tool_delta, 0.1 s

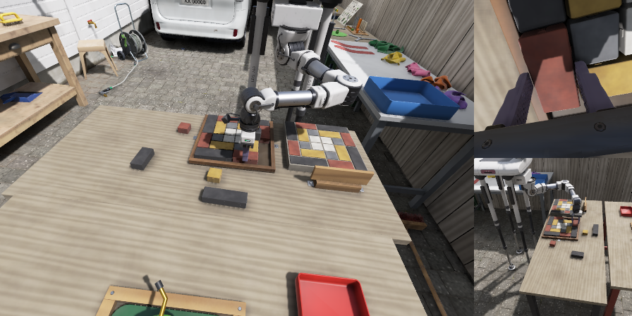R 67 554 634, -1 100 1, 9 -1 100, 49. Base. Camera 1405, 4 68 74, 100 -6 0

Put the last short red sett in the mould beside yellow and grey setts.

R501500502500500500515 B500500500
